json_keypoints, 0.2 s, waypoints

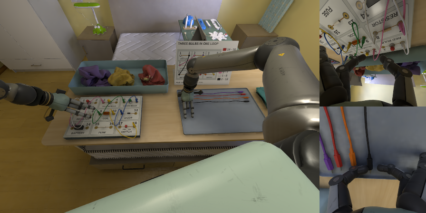R 547 -338 7, 0 0 -100, -99 15 0, 18, tips 0 -19 129, 23 102 129, 0 17 131, -23 101 131. L 631 255 149, 31 -41 -86, 75 66 -4, 33, tips 0 26 145, 23 -102 129, 0 -24 146, -23 -101 131. Base. Head -19 54. Camera 125 -23 683, 55 -19 -81, -32 -95 0
{"right": {"points": [546.1, -338.7, 127.3, 565.5, -341.0, 7.3, 527.6, -335.4, 7.2], "thumb": [0.0, -19.1, 128.7], "index": [23.0, 102.2, 129.2], "middle": [0.0, 17.0, 130.6], "ring": [-23.0, 100.9, 130.8]}, "left": {"points": [594.0, 304.3, 252.3, 650.6, 272.5, 148.0, 611.0, 238.0, 150.3], "thumb": [0.0, 26.1, 144.9], "index": [23.0, -102.4, 129.1], "middle": [0.0, -24.2, 146.4], "ring": [-23.0, -100.9, 130.8]}, "base": [0.0, 0.0, 0.000], "head": [-0.323, 0.944]}

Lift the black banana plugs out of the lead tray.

{"right": {"points": [543.9, -337.5, 126.5, 563.2, -339.7, 6.6, 525.1, -334.1, 6.5], "thumb": [0.0, -19.4, 128.7], "index": [23.0, 101.5, 129.7], "middle": [0.0, 16.5, 130.2], "ring": [-23.0, 103.0, 128.7]}, "left": {"points": [594.2, 304.4, 252.0, 650.9, 272.7, 147.8, 611.2, 238.0, 150.0], "thumb": [0.0, 26.0, 145.1], "index": [23.0, -102.7, 128.8], "middle": [0.0, -24.1, 146.4], "ring": [-23.0, -103.2, 128.5]}, "base": [0.1, 0.0, 0.000], "head": [-0.321, 0.944]}
